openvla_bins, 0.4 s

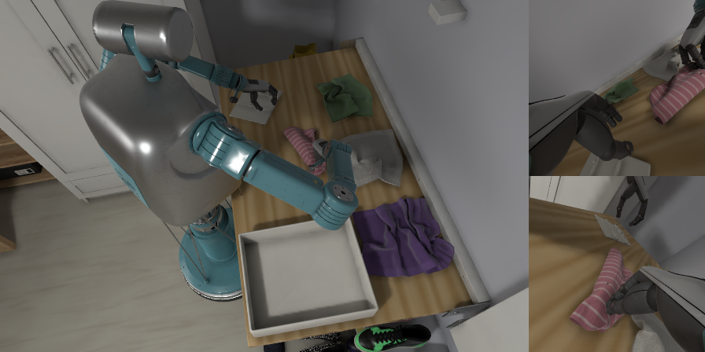R 204 -55 1321, 10 51 85, -24 -82 52, 0, tips 15 43 126, 22 49 125, 5 50 127. L 10 -279 1398, 31 56 76, -89 45 3, 40, tips 15 -19 124, 21 -74 126, 4 -74 126. Base. Camera 1915, -11 -54 -84

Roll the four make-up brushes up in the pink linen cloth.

138 128 128 129 131 132 0 128 128 128 128 128 128 128 128 128 128 128 128 128 128 128 106 128 128 128 128 128 128 128 128 128 128 128 128
